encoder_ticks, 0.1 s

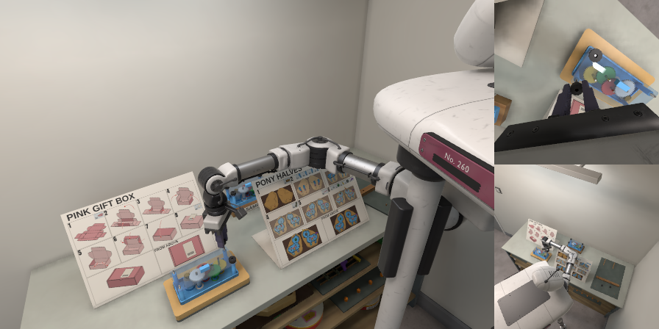R joints -31 92 -88 86 -88 92 -135, 394 552 118, 0 0 -100, -96 29 0, 21. Torso joints 657. Base. Camera -270 436 730, 89 2 -46, -3 -100 -9
1693,3094,1041,3030,1046,3090,509,21,657,0,0,2048

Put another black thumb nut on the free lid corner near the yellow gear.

1694,3089,1036,3032,1041,3085,511,0,657,0,0,2048
